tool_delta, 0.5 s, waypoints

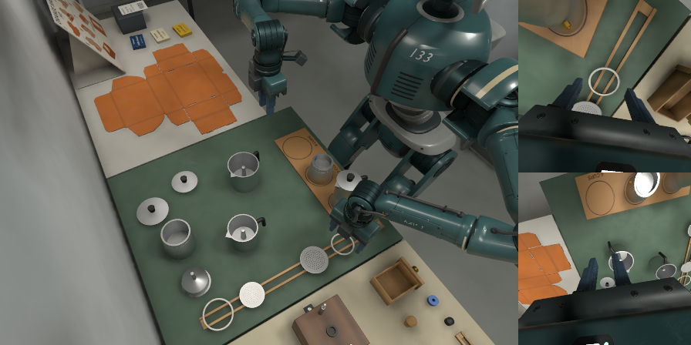R 20 650 677, 0 100 0, 49 0 -87, 26. L 231 844 383, 0 100 1, 69 0 -72, 77. Base. Camera 1674, 0 82 58, 100 0 0

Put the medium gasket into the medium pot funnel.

R500500500 L499499529500500500501 B500500500
